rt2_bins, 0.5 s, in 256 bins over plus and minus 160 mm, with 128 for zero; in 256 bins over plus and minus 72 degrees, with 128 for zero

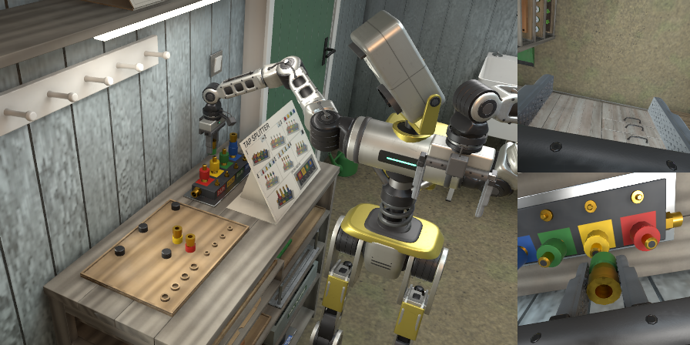R -118 -684 966, 0 0 -100, 100 4 0, 30. L 381 135 1311, 0 0 -100, 0 100 0, 110. Base. Camera 1321 154 1857, -78 -35 -51, -44 90 6

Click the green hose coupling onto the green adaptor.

0 69 133 132 127 128 125 219 128 128 128 128 128 128 0 128 128 128
